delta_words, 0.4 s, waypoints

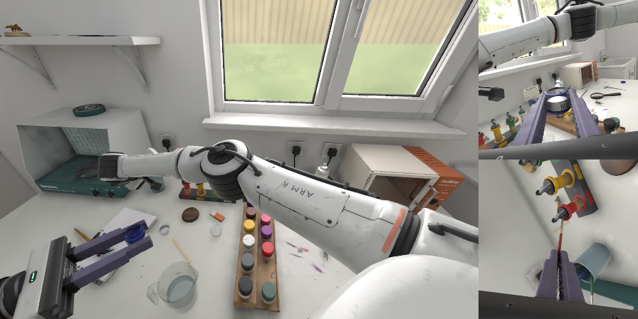R -284 412 539, 4 63 78, -66 61 -45, 5. L -197 330 213, 82 0 57, 57 0 -82, 36. Base. Head -35 34. Camera 582, 0 56 83, 100 0 0

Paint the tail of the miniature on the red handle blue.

R right 6 down 1 away 2 tipaway 0 close 5 L right 0 tipaway 0 close 35 B500500500
